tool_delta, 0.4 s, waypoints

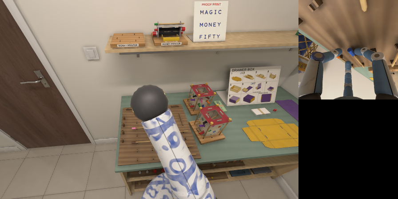R 126 728 357, 38 89 -24, 76 -15 64, 37, tips 0 -26 146, 23 13 146, -23 13 147. Base. Head -2 43. Camera 1562, 0 68 73, 100 0 0

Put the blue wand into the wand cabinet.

R502498506500500500499t500501500i500500500m501500500 B500500500 E500500
